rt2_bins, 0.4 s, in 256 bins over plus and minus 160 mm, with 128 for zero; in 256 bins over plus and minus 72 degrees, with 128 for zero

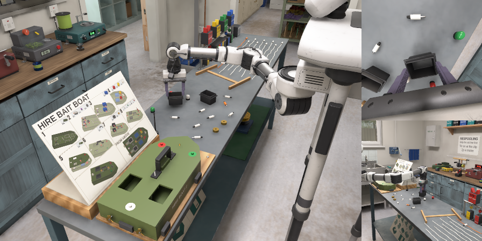R 809 -163 73, -1 -1 -100, 86 52 -1, 69. Base. Camera 163 1028 790, 39 -74 -55, -89 -45 -2

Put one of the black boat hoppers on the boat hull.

0 113 184 168 128 128 136 110 128 128 128
